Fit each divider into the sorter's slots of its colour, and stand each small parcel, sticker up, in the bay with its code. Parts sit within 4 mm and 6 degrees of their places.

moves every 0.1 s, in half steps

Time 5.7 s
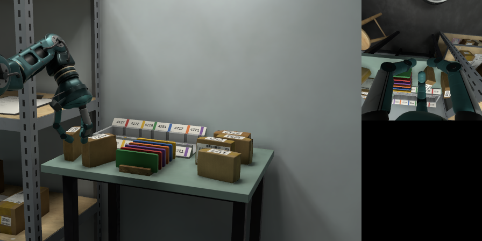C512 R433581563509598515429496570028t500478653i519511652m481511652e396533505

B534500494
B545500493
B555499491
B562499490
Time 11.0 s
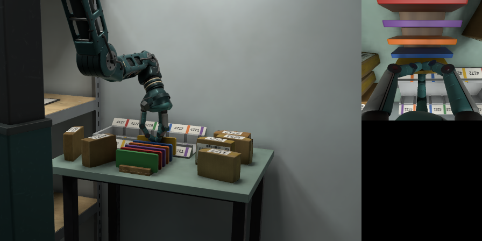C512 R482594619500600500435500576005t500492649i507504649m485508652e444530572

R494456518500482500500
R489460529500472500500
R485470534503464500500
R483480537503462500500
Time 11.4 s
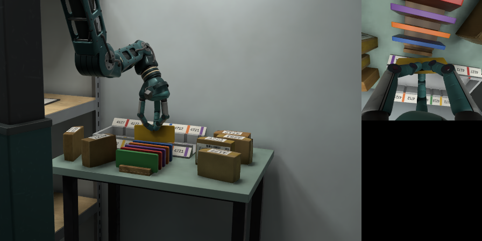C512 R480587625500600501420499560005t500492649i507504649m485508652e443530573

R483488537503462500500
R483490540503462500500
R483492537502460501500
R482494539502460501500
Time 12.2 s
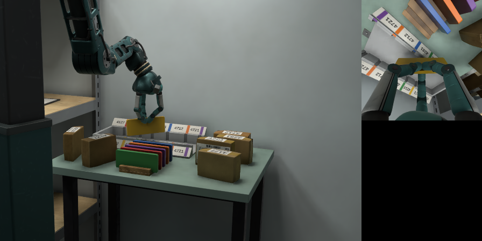C512 R473585641498600503400498509005t500492649i507504649m485508652e440529576

R482500539503462500500
R482500539503460500500
R482500539503460502500
R483500540503462502500
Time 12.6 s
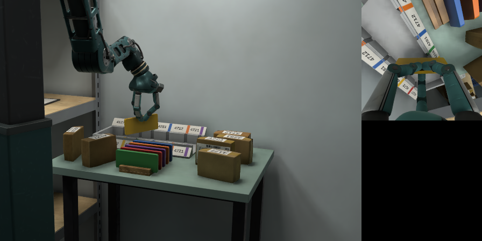C512 R469585649496600504402497481005t500492649i507504649m485508652e439528578

R483500540502462501500
R482502539502462501500
R483502540502462501500
R483504540503462502500
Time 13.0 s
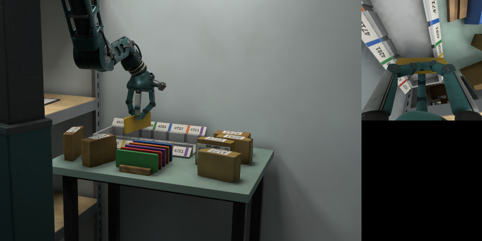C512 R465586657495600503411497455005t500492649i507504649m485508652e439526582

R482506539503462502500
R482508534502466501500
R487510528500472503500
R491510519500482503500
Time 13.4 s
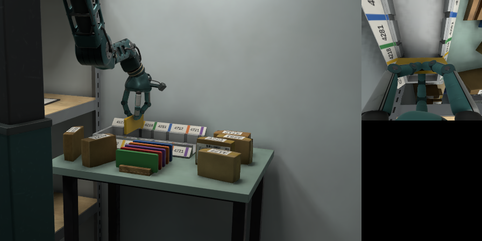C512 R462588664492600502423496436005t500492649i507504649m485508652e440524586

R496508509502490501500
R498506503
hold
R500500500500500500500
hold
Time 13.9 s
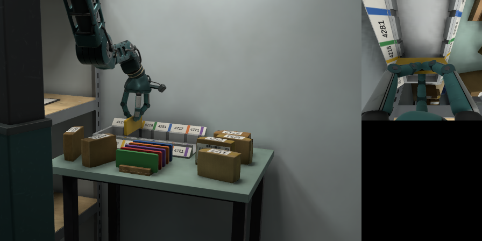C512 R462589664492600503425496434005t500492649i507504649m485508652e440524587

hold
R501504498496500502500
R502508497495500504500
R501508498495500504500
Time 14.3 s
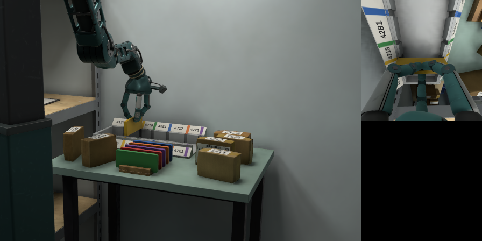C512 R462590664491600500425493434005t500492649i507504649m485508652e440523588

R501508498
R500508500
R500508500
hold
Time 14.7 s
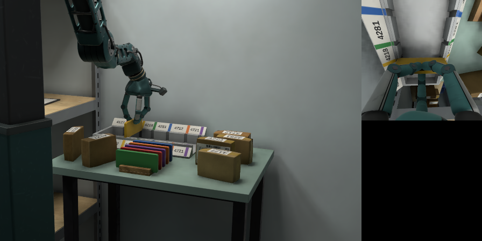C512 R462592664490600499425492434005t500492649i507504649m485508652e441522589

hold
hold
R500510500
R500520500
R500528500
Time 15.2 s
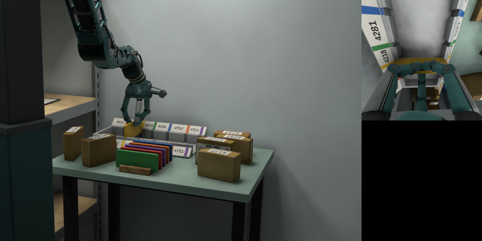C512 R462594664490600499425492434005t500492649i507504649m485508652e441522590

R500530500
R501528498
R501522498
R500512500
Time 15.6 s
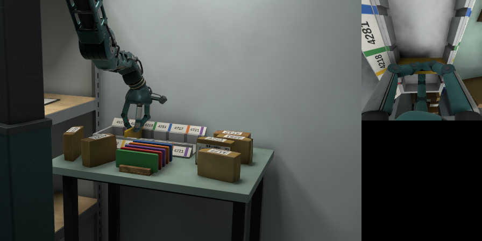C512 R462599664490600499425492434005t500493648i507504649m485508652e441521591

hold
hold
R498506499t500507496i488493492m520488488
R498504499t500502499i494496496m515491492
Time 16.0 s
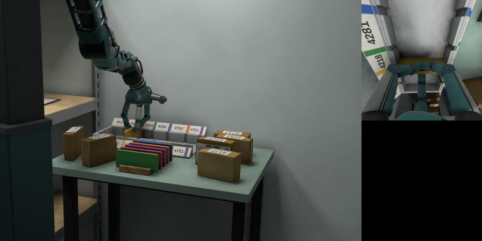C512 R462599664490600500425493434005t500492649i507504649m485509652e441520591

Rt500493502i504502501m504498498
R498502499t500486503i511506503m497502500
Rt500486504i513507504m496503501
R498496499t500490503i512507504m495503501
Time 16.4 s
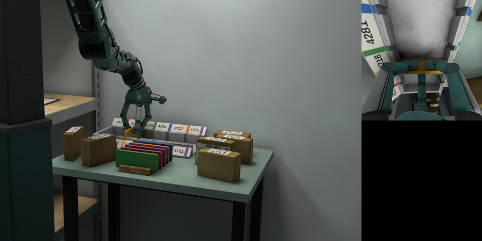C512 R462599664490600499425492434024t500479652i517510652m482510652e441521591

R500482500t500497501i505503502m497502501
R502468497500502500500i501500500m499500500
R505462486501512498500
R509462474501524498500
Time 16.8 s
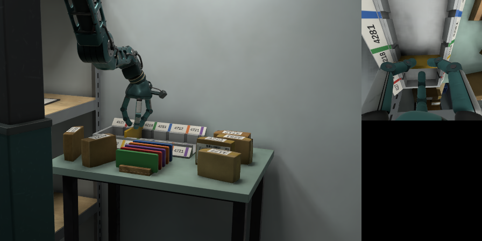C512 R462593662491600500422493438029t500478653i520511653m481511653e441523588

R512470464500532500500
R515478459500536500500
R515486456498538499500
R515490456498538499500
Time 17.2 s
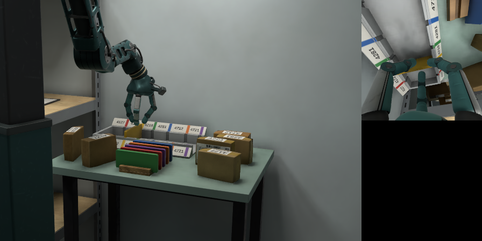C512 R465588654492600503408494460028t500478653i520511652m481511653e440527582

R515494456500538500500
R516498455500540500500
R516498455498540499500
R515498456498538499500
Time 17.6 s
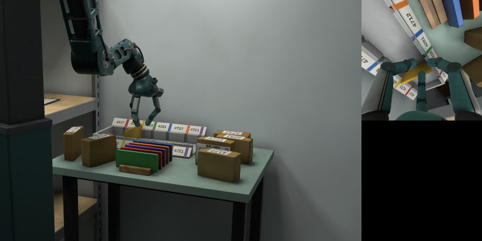C512 R468588645493600505401494487028t500478653i520511652m481511653e439529576

R515500456498538499500
R516500455500538497500
R516502455498538499500
R515500456498538499500
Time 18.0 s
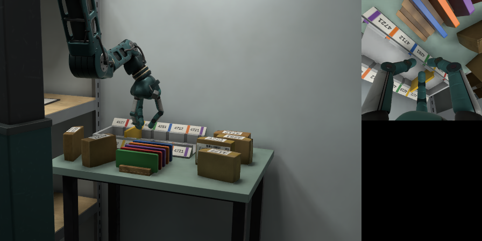C512 R471588637496600507401495511028t500478653i520511652m481511653e439531571

R515500456500538500500
R515500456500540500500
R516500455498540499500
R514500453498538499500
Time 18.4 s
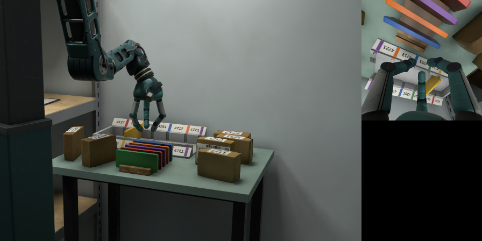C512 R475588626498600508409495542028t500478653i520511652m481511653e439532567

R515500456498538499500
R515500456498538499500
R515500456498538499500
R513500458498536499500
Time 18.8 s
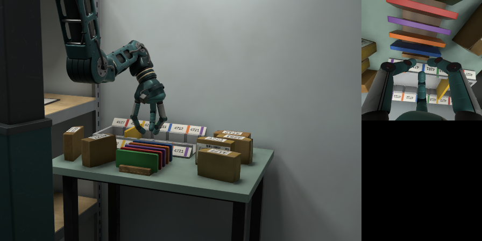C512 R478588617501600507424496565028t500478653i520511652m481511653e439533564

R512500464498530499500
R509500474500524500500
R505500484500516500500
R503500492
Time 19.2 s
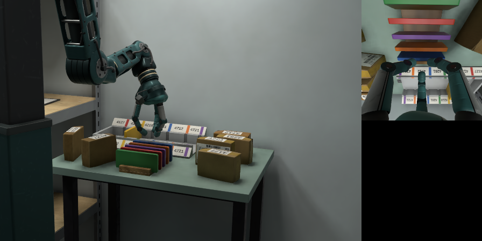C512 R479588612502600507435496576028t500478653i520511652m481511653e440534562

R502500497497502500500
hold
R500500500500500500500
hold
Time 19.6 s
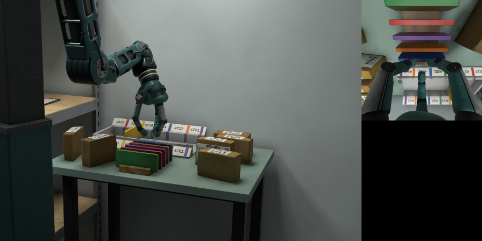C512 R480588612502600506435497576028t500478653i520511652m481511653e440534562

hold
R500514500
R500528500
R500534500
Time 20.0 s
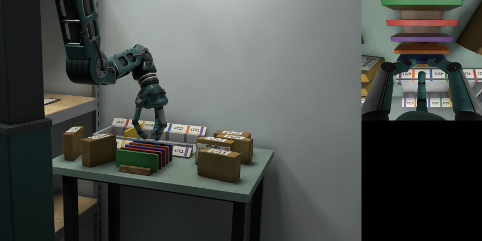C512 R480591612502600506435497576028t500478653i520511652m481511653e440534562

R500532500
R500528500
R500524500
R500516500
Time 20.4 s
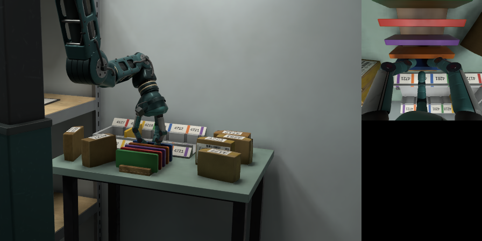C512 R480597612502600506435497576028t500478653i520511652m481511653e440534562

R500510500
hold
hold
hold
Rt500506500i495497500m505497500
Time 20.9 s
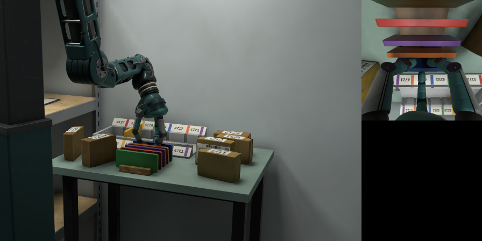C512 R480598612502600507435497576028t500478653i520511652m481511653e440534562

R500500497t500511500i490494500m510494500
Rt500504499i495497498m505497498
Rt500510495i487492493m514492493
Rt500515492i482489488m520489487
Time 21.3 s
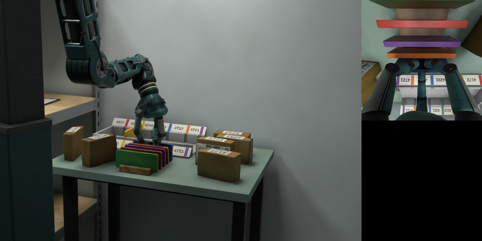C512 R480598612502600507435497576013t500485652i512507651m486508652e440534561

Rt500515492i482490489m520488487
R500498500t500511494
R498498499
R498488499m521488487
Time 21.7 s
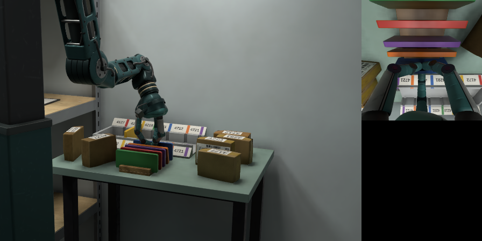C512 R480598611502600506435497576006t500492648i508504649m486508652e440534561

R500472500500498500500t500507496
R502460507500492500500
R505458516500482500500
R506462526500470500500
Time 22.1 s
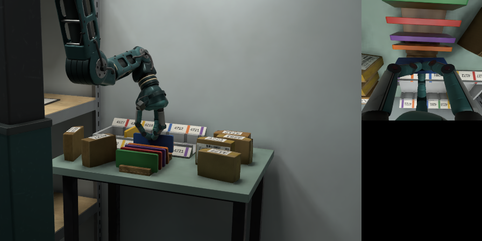C512 R480591613502600507430497572006t500492648i507504649m486508652e440534561

R505472534500464500500
R507480538500462500500
R507486538500462500500
R508490536500462500500
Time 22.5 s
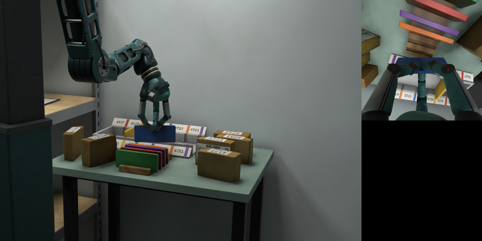C512 R481586620500600507414497551006t500492648i507504649m486508652e440533565

R507494535502462501500
R507496535503462500500
R506496536503462500500
R507496538500462500500
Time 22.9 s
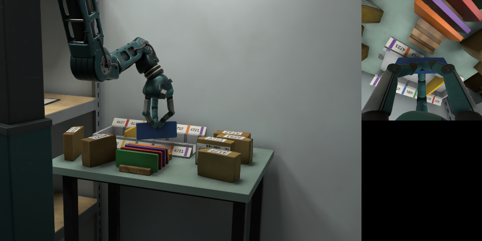C512 R483585627498600507403496526006t500492648i507504649m486508652e441532567

R507498538500460500500
R507500538500460500500
R507498538503462500500
R506498536503462500500
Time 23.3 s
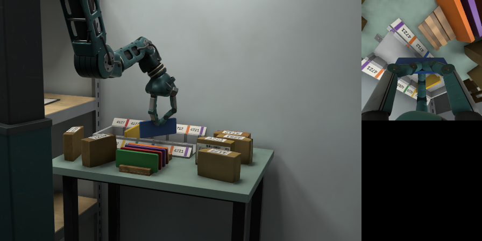C512 R484585635496600506400496498006t500492648i507504649m486508652e443531571

R507500535500462500500
R507502538500462500500
R506502539502462501500
R506502539502462501500
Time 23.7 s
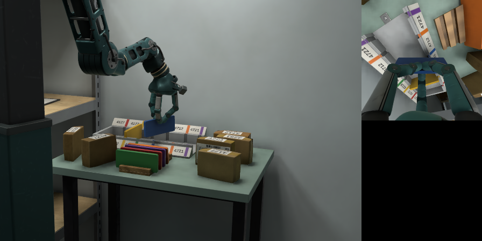C512 R485585642495600505404496474006t500492648i507504649m486508652e445529575

R506502536502462501500
R506504536503462500500
R506506536501462498500
R505506534500466500500
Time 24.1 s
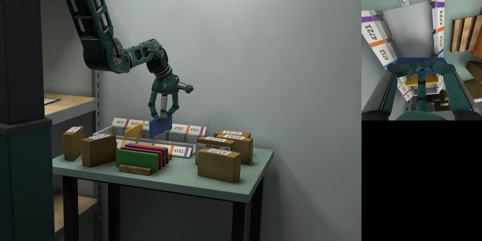C512 R486586650493600504414496449006t500492648i507504649m486508652e448526579

R503508527500474500500
R501510518502482501500
R500510510502490501500
R502506504502494501500
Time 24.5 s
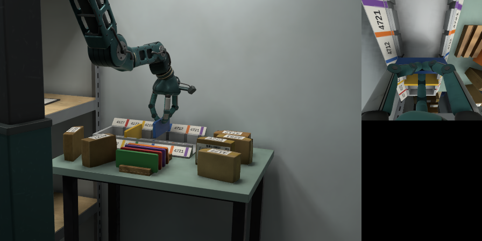C512 R487588655492600502425496434006t500492648i507504649m486508652e450524583

hold
hold
hold
R498504499499502502500
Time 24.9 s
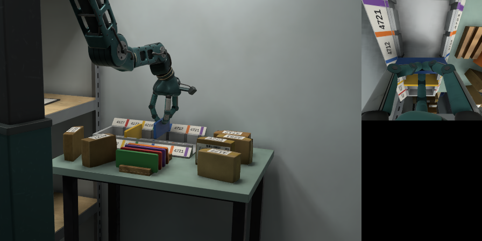C512 R487589655492600503426496433006t500492648i507504649m486508652e450524583

R498508499496502505500
R500508500
R500506500
R500508500
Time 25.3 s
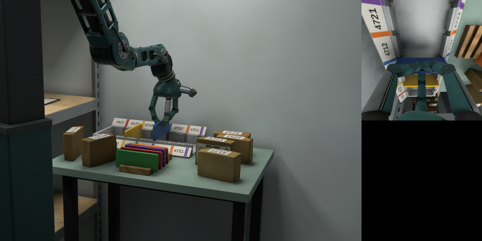C512 R487591655490599501425493434006t500492648i507504649m486508652e451523584

R500508500
hold
R500500500
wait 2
R500510500
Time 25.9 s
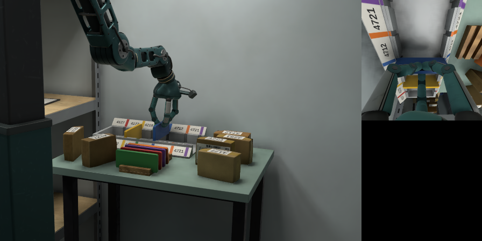C512 R487592655490599501425493434006t500492648i507504649m485508652e451523584

R500520500
R500528500
R500530500
R498528499
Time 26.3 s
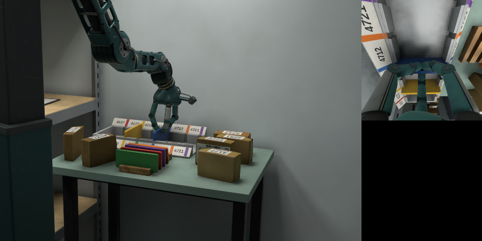C512 R487598655490599501425493434006t500492648i507504649m485508652e452522585

R500520500
R500512500
hold
hold
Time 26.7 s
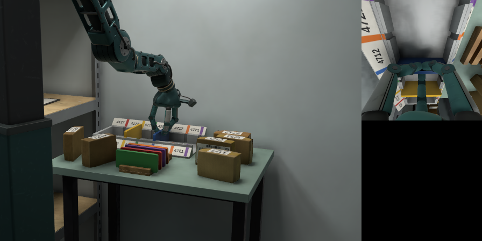C512 R487599655490599502425494434005t500492648i507504649m485508652e452522586

R498506499i488493492
R498504499t500502499i493496496m515491492
Rt500493502i504502501m504497497
R498502499t500487504i511506504m497502500
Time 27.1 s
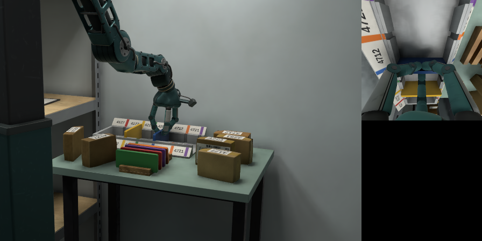C512 R487599655490599501425493434009t500489649i508505649m485509652e452522586

Rt500486504i512507504m496503500
R498496499t500489503i512507504m495503501
R500482500t500496501i505503501m497502501
R501468498500504500500i501501500
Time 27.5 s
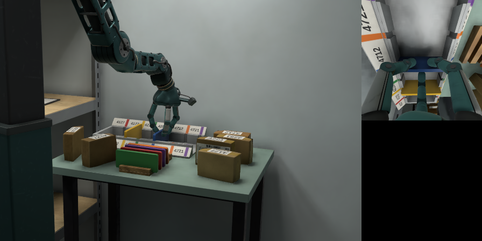C512 R487597655490599501425493434030t500477653i520512653m480511653e452522585

R499462487500514500500t500501500
R496464475500524500500m501500500
R493470465500532500500
R492478460498536499500
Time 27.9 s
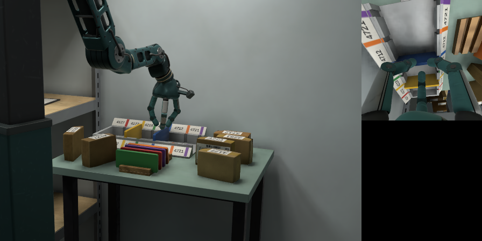C512 R486590651490599503416494446029t500477653i520511653m481511653e449526580

R490486456498538499500
R492492457500538500500
R492494457500538500500
R492496457500538500500
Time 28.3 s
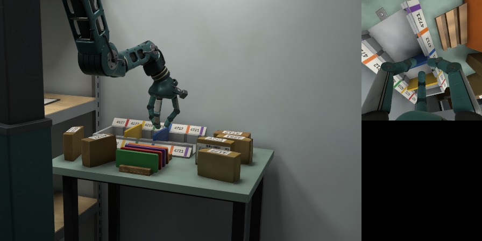C512 R484588641492600506404494474028t500478653i520511653m481511653e445529573

R491498459498538499500
R491500459498538499500
R491498459498540499500
R490500456500540500500
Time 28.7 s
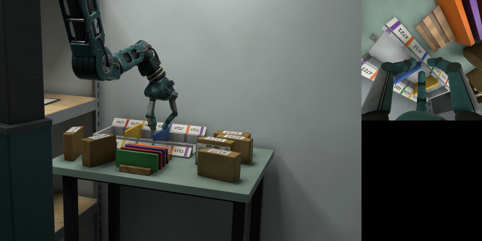C512 R483588632495600508400495502028t500478653i520511653m481511653e442532568

R492500457500538500500
R492502457500538500500
R491500459497538500500
R491500459497538500500
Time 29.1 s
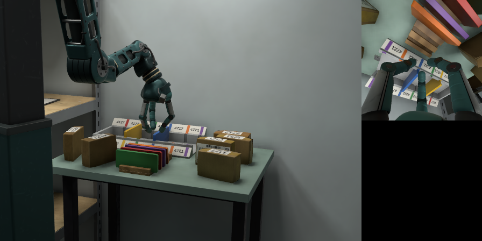C512 R481588623497600509404495529028t500478653i520511653m481511653e440533563

R491500459498538499500
R492500457500538500500
R492500457500538500500
R492500457500538500500
